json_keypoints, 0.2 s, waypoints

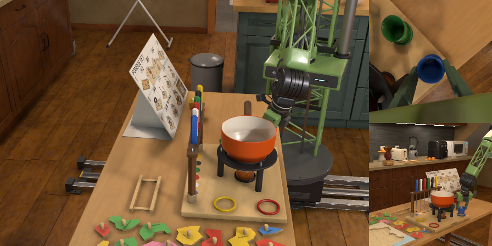R 857 56 70, -6 -29 -95, -98 21 0, 56. Base. Camera 2196 350 885, -80 -35 -49, -40 92 0
{"arm": {"points": [864.8, 90.6, 184.2, 894.5, 47.5, 69.7, 819.8, 63.6, 69.8]}, "base": [0.0, 0.0, 0.000]}

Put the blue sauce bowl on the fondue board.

{"arm": {"points": [864.6, 92.0, 173.2, 889.5, 49.9, 58.7, 824.3, 64.0, 58.8]}, "base": [0.0, -0.1, 0.000]}
